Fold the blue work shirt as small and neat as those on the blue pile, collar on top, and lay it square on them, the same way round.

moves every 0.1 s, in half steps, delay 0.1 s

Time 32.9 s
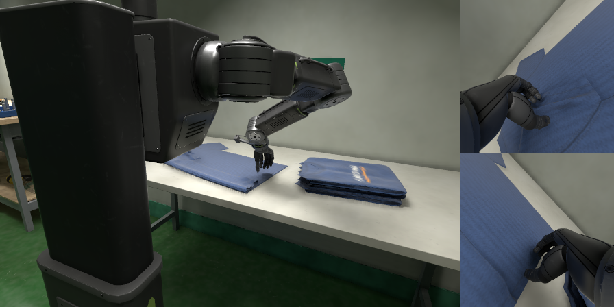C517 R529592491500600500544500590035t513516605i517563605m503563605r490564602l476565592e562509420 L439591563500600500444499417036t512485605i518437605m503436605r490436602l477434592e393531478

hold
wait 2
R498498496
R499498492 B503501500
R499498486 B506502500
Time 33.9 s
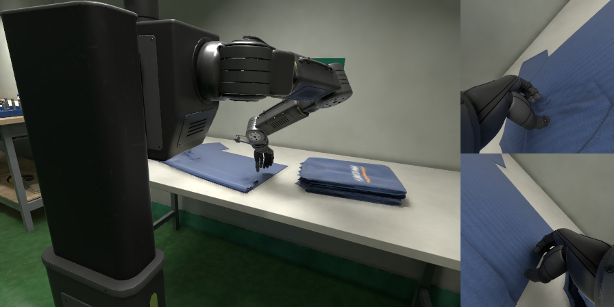C517 R529592492500600500544500590035t513516605i517563605m503563605r490564602l476565592e564509423 L439590567500600500444500417036t512485605i518437605m503436605r490436602l477434592e394531483

R494498459 B514504500
R496500459e511494487 B514504500
R498500460e509496489 B514505500
R497498464 B513504500
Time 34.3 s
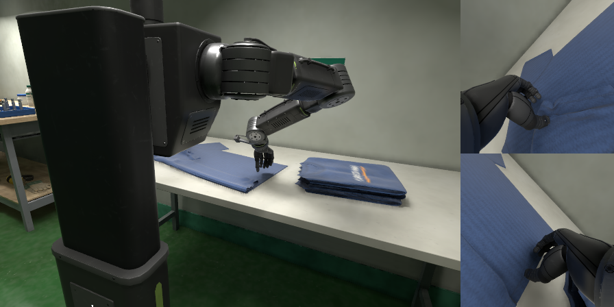C517 R529592492500600500544500590035t513516605i517563605m503563605r490564602l476565592e567509427 L440590573500600500444500417036t512485605i518437605m503436605r490436602l477434592e394531489

R497498468 B511503500
R497498472 B509503500
R498498476 B507502500
R500498484 B504501500
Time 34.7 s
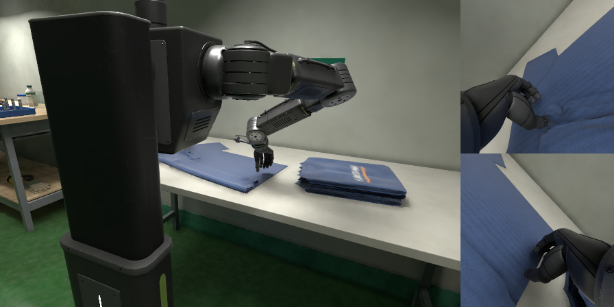C517 R529592492500600500544500590035t513516605i517563605m503563605r490564602l476565592e569509428 L440590578500600500444500417036t512485605i518437605m503436605r490436602l477434592e394531494

hold
L500496496
hold
hold
